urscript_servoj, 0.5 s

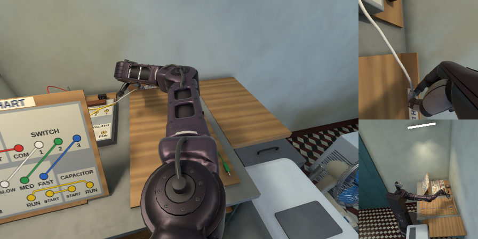R joints 81 85 -91 64 42 -61 26, 360 -731 73, -41 -47 -79, 74 -68 2, 1, tips 13 31 104, 13 50 105, 5 38 53, -8 34 48, -18 35 43. Torso joints 576. Base. Head -80 42. Camera 65 -86 484, 13 -73 -67, -98 -17 0
servoj([1.4198, 1.4885, -1.5852, 1.1203, 0.7357, -1.0642, 0.4597])
rq_move(253)
set_thumb([0.013, 0.031, 0.104])
set_index([0.013, 0.050, 0.105])
set_middle([0.005, 0.038, 0.053])
set_ring([-0.008, 0.034, 0.048])
set_little([-0.018, 0.035, 0.043])
set_torso([0.576])
set_base([0.000, 0.000, 0.0000])
set_head([-1.3961, 0.7337])

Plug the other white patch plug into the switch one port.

servoj([1.5582, 1.5465, -1.4109, 1.0686, 1.0177, -1.1149, 0.3126])
rq_move(255)
set_thumb([0.015, 0.045, 0.099])
set_index([0.016, 0.036, 0.100])
set_ring([-0.008, 0.035, 0.047])
set_base([0.000, 0.000, 0.0002])
